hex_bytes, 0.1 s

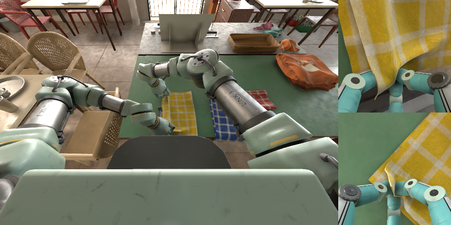R -27 564 487, 33 91 24, 25 16 -96, 0, tips 0 -9 143, 6 4 143, -7 3 143. L -1 563 212, 40 91 0, 82 -36 44, 0, tips 0 8 143, 5 -4 142, -6 -1 142. Base. Head 0 58. Camera 1389, 0 85 53, 100 0 0

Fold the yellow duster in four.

7EF7FB7FF80D7BA802DE68007E681A81A80D8267E680D8267FD7E87FA84A81E82BE3280082081A8207ED8277E07ED827800800800800800
